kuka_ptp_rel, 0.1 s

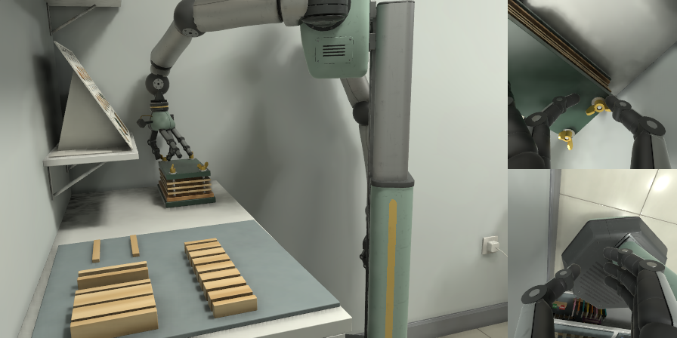R joints -26 15 -58 38 16 -11 -80, -98 -229 512, 1 0 -100, -71 71 -1, 31, tips 0 -25 145, 23 23 146, 0 24 147, -23 23 146. L joints 89 -6 -118 53 -67 16 -55, 605 -17 984, -1 0 -100, 89 -45 -1, 35, tips 0 28 145, 23 -103 129, 0 -25 146, -23 -103 129. Torso joints 892. Base. Camera 32 1357 1236, 19 -96 -21, -98 -19 -3

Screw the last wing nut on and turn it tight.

R: GRIP(30.5)
L: PTP_REL {A1 0.18, A2 0.56, A3 0.15, A4 0.70, A5 -0.02, A6 -0.19, A7 0.06}
L: GRIP(35.7)
SET_base({forward 0.3, left -0.1, turn_left -0.05})
